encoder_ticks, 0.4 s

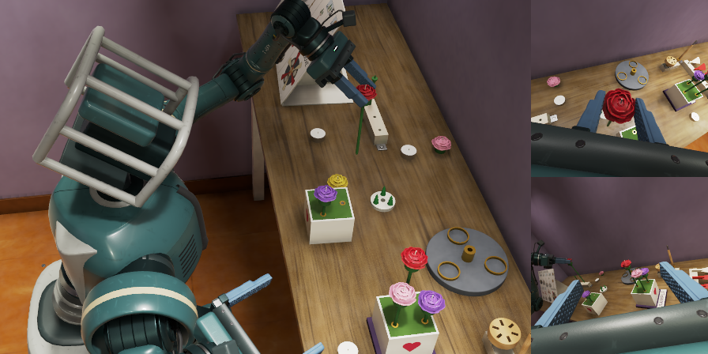R joints 9 56 74 143 -70 83 30, 268 -308 1139, 87 50 -7, 47 -85 -22, 110. L joints 77 43 -25 109 -105 98 19, 503 202 1104, 66 -42 -62, -53 -85 0, 41. Torso joints 244. Base. Camera 166 -817 1944, 9 69 -71, 99 -13 0
2156,2689,2889,3679,1250,2995,2390,110,2925,2537,1758,3290,852,3167,2268,41,244,0,0,2048

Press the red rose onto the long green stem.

2156,2689,2889,3679,1250,2995,2390,110,2866,2493,1730,3405,863,3127,2308,30,244,0,0,2048
